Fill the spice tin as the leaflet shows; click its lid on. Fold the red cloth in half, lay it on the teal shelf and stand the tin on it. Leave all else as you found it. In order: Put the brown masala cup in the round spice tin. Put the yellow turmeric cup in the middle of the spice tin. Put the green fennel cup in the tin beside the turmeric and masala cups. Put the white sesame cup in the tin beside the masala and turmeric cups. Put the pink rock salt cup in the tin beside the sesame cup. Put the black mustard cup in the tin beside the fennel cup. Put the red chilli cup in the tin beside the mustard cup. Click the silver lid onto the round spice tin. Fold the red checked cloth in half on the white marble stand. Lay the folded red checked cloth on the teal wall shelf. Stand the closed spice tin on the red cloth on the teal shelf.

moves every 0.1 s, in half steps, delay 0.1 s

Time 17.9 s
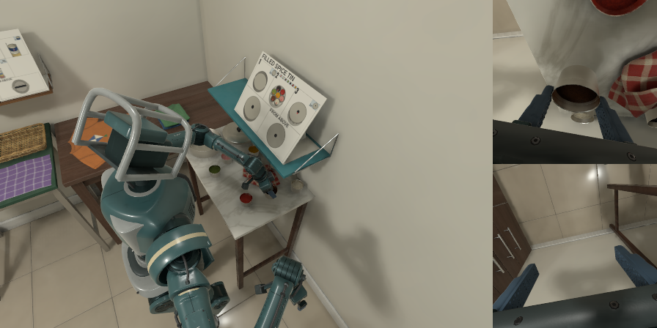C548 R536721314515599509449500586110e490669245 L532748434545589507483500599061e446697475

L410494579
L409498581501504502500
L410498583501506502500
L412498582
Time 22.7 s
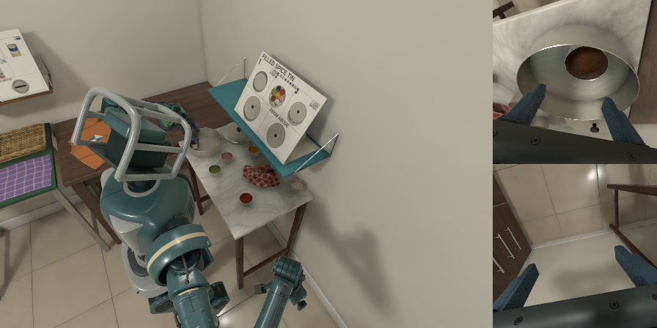C548 R536721314515599509449500586110e490669245 L437749526547588503495500600082e360667481

L614510476503480489500
L613510477503480489500
L613510479503480489500
L613510479503480489500e568530526
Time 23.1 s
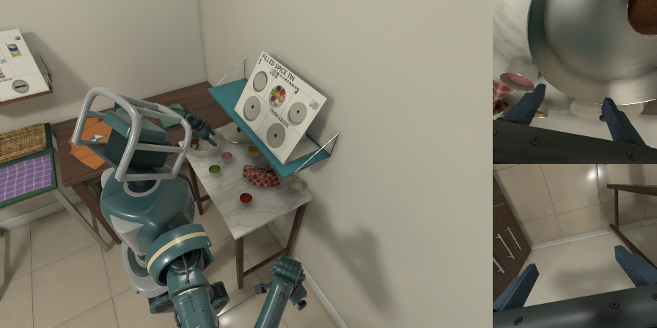C548 R536721315515599509449500586110e490669245 L462751521553584512480498598082e370673486

L613510479503478491500e577532523
L613508479503478491500
L611512478501480491500
L607512481501480489500
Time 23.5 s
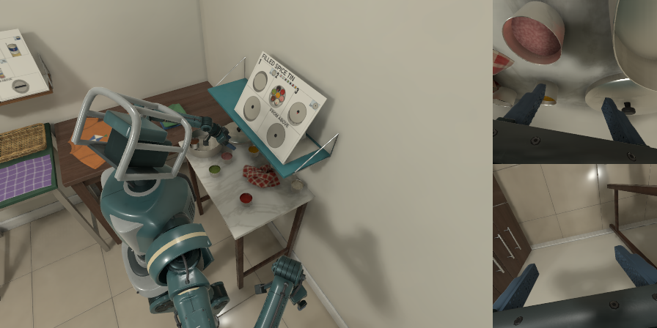C548 R536721315515599509449500586110e490669245 L486753516556580522465498594082e386681491

L595510483503482491500
L581508483504484492500
L557504487503488495500
L532504494501492497500
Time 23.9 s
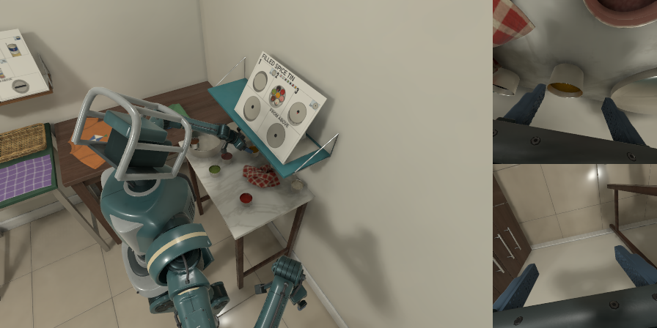C548 R536721315515599509449500586110e490669245 L508754512558575532453499588082e404690491

L515500499
L504500501499500498500
hold
hold
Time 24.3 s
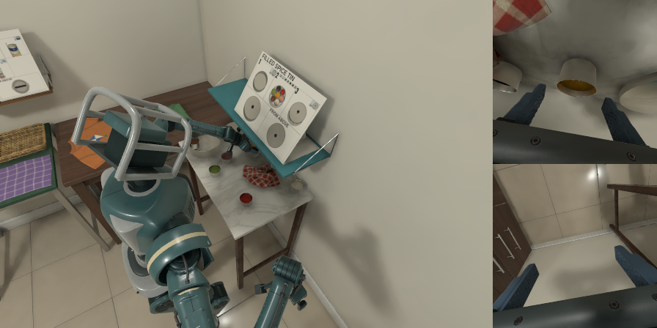C548 R536721315515599509449500586110e490669245 L513755512558574534450500587082e408692490

L503510503
L508522506
L510526505
L508524506e518504498
